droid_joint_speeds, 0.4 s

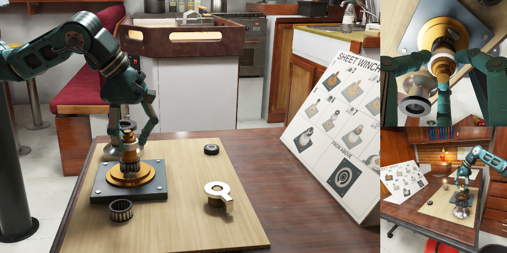R joints 16 5 108 19 -79 151, 454 -72 115, 0 -1 -100, -97 -26 0, 39, tips 0 -28 152, 24 14 152, -24 14 152. Torso joints 757. Base. Camera 630 -761 417, -5 93 -36, 100 6 -1

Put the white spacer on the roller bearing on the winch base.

[0.00, -0.04, -0.19, 0.02, 0.22, -0.08, 0.84, 0.000, 0.000, 0.000, 0.000, 0.000, 0.000, 0.000, 0.000, 0.000, 0.000, 0.000, 0.000, 0.000]
